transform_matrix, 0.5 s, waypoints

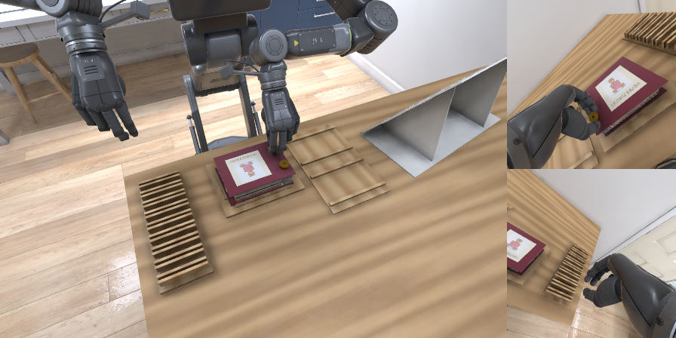R 421 -290 197, 0 0 -100, 100 1 0, 10, tips 15 34 124, 24 59 125, 7 59 125, -10 40 66, -22 39 60. L 432 16 61, 1 0 -100, -100 3 -1, 17, tips 15 -31 124, 23 -62 125, 7 -64 125, -9 -41 64, -21 -39 58. Base. Camera 863 -176 556, -59 19 -79, 31 95 0
right matrix: -0.011 1.000 0.000 0.421 1.000 0.011 0.002 -0.290 0.002 0.000 -1.000 0.197; gripper: 0.010; thumb: 0.015 0.034 0.124; index: 0.024 0.059 0.125; middle: 0.007 0.059 0.125; ring: -0.010 0.040 0.066; little: -0.022 0.039 0.060
left matrix: -0.034 -0.999 0.012 0.432 -0.999 0.034 0.004 0.016 -0.004 -0.012 -1.000 0.061; gripper: 0.017; thumb: 0.015 -0.031 0.124; index: 0.023 -0.062 0.125; middle: 0.007 -0.064 0.125; ring: -0.009 -0.041 0.064; little: -0.021 -0.039 0.058
base: 0.000 0.000 0.000

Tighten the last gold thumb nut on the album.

right matrix: -0.011 1.000 0.000 0.422 1.000 0.011 0.002 -0.290 0.002 0.000 -1.000 0.197; thumb: 0.016 0.034 0.125; middle: 0.007 0.060 0.125; little: -0.021 0.039 0.059
left matrix: -0.843 -0.538 0.007 0.431 -0.538 0.843 -0.011 0.017 0.000 -0.013 -1.000 0.061; gripper: 0.000; thumb: 0.017 -0.054 0.116; index: 0.022 -0.052 0.122; middle: 0.005 -0.054 0.121; ring: -0.010 -0.041 0.060; little: -0.021 -0.039 0.053
